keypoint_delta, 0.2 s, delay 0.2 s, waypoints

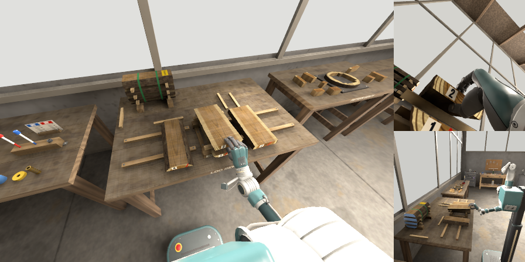R 145 518 374, -28 13 95, -7 -99 11, 22, tips 17 14 126, 21 51 122, 6 51 120, -10 43 56, -22 42 51. Base. Head -15 50. Camera 649, 0 77 64, 100 0 0

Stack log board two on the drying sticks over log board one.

R500516500498485501502515499t501546485i498484491m498485490r500500500l501499501 B500500500 E500500
